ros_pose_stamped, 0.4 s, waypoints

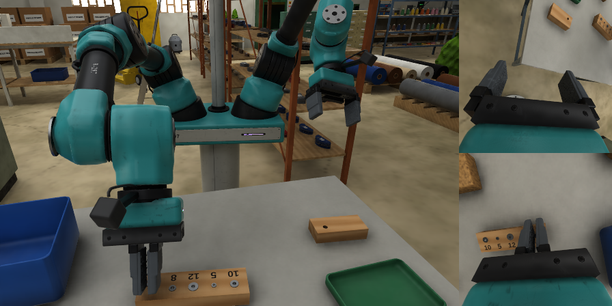R 918 -109 49, 53 2 -85, 4 -100 0, 7. L 547 257 136, 69 -5 -73, 22 -94 27, 94. Camera 1216 -15 369, -90 4 -43, 5 100 -1
right_pose: {position: {x: 0.9180, y: -0.1087, z: 0.0494}, orientation: {x: -0.961, y: -0.019, z: -0.277, w: 0.003}}
right_gripper: {position: 0.0067}
left_pose: {position: {x: 0.5471, y: 0.2568, z: 0.1361}, orientation: {x: 0.917, y: 0.152, z: 0.359, w: 0.088}}
left_gripper: {position: 0.0940}

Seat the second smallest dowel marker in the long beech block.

right_pose: {position: {x: 0.9168, y: -0.1075, z: 0.0482}, orientation: {x: -0.957, y: -0.019, z: -0.289, w: 0.002}}
right_gripper: {position: 0.0000}
